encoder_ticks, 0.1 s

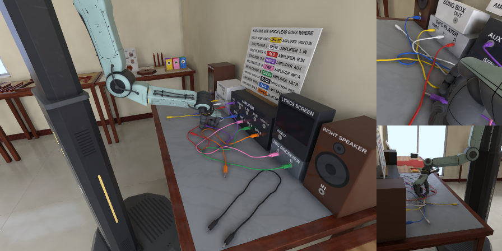R joints 43 -2 81 40 -67 -52, 455 -150 797, -1 30 -96, 100 4 0, 8, tips 23 37 128, 24 76 131, 8 53 90, -13 48 80. Torso joints 803. Base. Camera -220 -746 1310, 59 65 -49, 71 -70 -6
2542,2026,2974,2508,1284,1456,8,23,37,128,24,76,131,8,53,90,-13,48,80,803,0,0,2048

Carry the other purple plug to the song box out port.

2541,2026,2972,2508,1286,1455,5,22,40,128,24,72,131,7,53,90,-13,48,80,803,0,0,2048
